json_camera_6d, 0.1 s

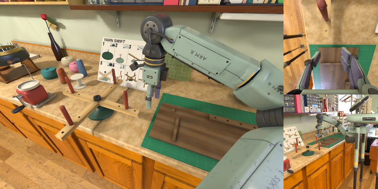R 39 18 470, -1 79 61, 37 -56 74, 60. Base. Camera 446, 0 -80 -61
{"arm": {"position": [0.039, 0.018, 0.470], "rotation": [-0.929, -0.229, 0.290, 0.370, -0.562, 0.740], "gripper": 0.060}, "base": [0.000, 0.000, 0.000]}

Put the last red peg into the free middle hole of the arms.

{"arm": {"position": [0.048, 0.017, 0.467], "rotation": [-0.929, -0.224, 0.294, 0.369, -0.562, 0.740], "gripper": 0.060}, "base": [0.000, 0.000, 0.000]}
